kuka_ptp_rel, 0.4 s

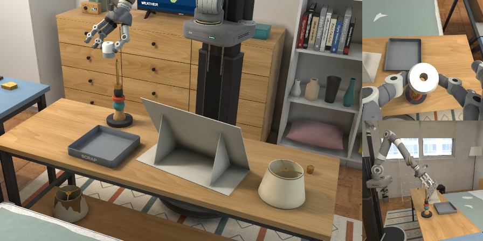R joints -21 22 -48 124 75 37 -20, 607 -138 378, 61 7 -79, 13 -99 2, 45, tips 0 -35 175, 30 94 176, 0 33 178, -30 95 176. Torso joints 831. Base. Camera 1821 1106 940, -72 -51 -47, -59 81 3

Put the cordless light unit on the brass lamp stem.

PTP_REL {A1 -0.91, A2 -3.18, A3 -0.03, A4 4.53, A5 2.77, A6 -2.48, A7 -3.23}
GRIP(29.9)
